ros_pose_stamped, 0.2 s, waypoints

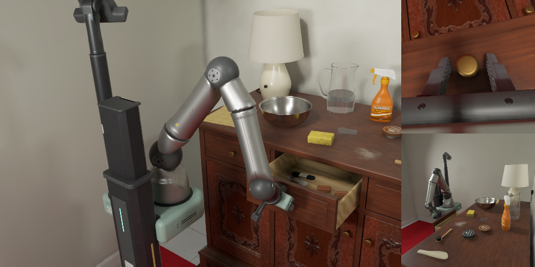R 238 -353 56, 72 10 -68, -1 99 14, 47. Base. Camera -859 -1003 896, 67 62 -41, 66 -75 -6
pose: {position: {x: 0.2381, y: -0.3527, z: 0.0563}, orientation: {x: 0.024, y: 0.917, z: 0.065, w: 0.393}}
gripper: {position: 0.0471}
base: {forward: 0.0000, left: 0.0000, turn_left: 0.000}

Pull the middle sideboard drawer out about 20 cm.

pose: {position: {x: 0.2383, y: -0.3530, z: 0.0565}, orientation: {x: 0.028, y: 0.918, z: 0.065, w: 0.391}}
gripper: {position: 0.0617}
base: {forward: 0.0000, left: 0.0003, turn_left: 0.000}
